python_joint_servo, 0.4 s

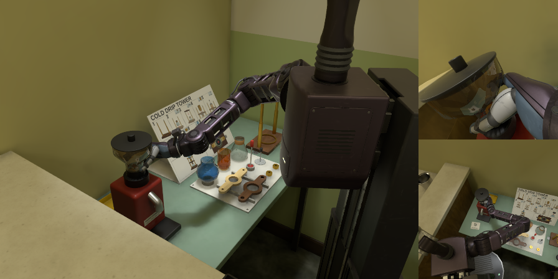R joints 34 64 -70 111 149 41 -2, 530 -207 268, 65 67 -36, 72 -70 0, 76, tips 13 -5 104, 20 84 105, 5 84 105, -8 33 55, -18 33 50. Torso joints 782. Base. Camera 241 658 860, 6 -86 -50, -100 -7 0
arm.servo_j([0.595, 1.109, -1.222, 1.946, 2.597, 0.710, -0.038])
arm.gripper.move(0.076)
arm.move_thumb(0.013, -0.005, 0.104)
arm.move_index(0.020, 0.084, 0.105)
arm.move_middle(0.005, 0.084, 0.105)
arm.move_ring(-0.008, 0.033, 0.055)
arm.move_little(-0.018, 0.033, 0.050)
torso.move(0.782)
base.move(0.000, 0.000, 0.000)

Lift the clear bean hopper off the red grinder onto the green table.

arm.servo_j([0.595, 1.109, -1.223, 1.949, 2.598, 0.713, -0.039])
arm.gripper.move(0.065)
arm.move_thumb(0.013, 0.001, 0.104)
arm.move_index(0.020, 0.080, 0.105)
arm.move_middle(0.005, 0.079, 0.105)
arm.move_ring(-0.008, 0.034, 0.055)
